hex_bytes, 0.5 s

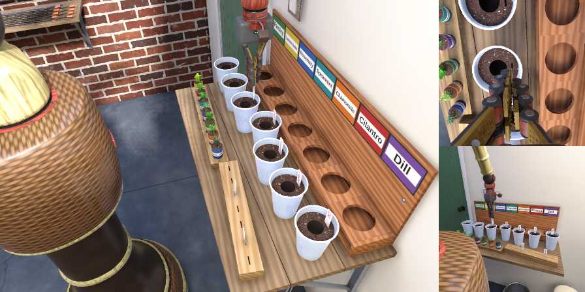R 70 528 822, 0 100 0, 98 0 21, 0. Base. Camera 722, -4 70 71, 100 6 0

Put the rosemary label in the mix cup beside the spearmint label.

7FC7FA89D800800800FFF800800800
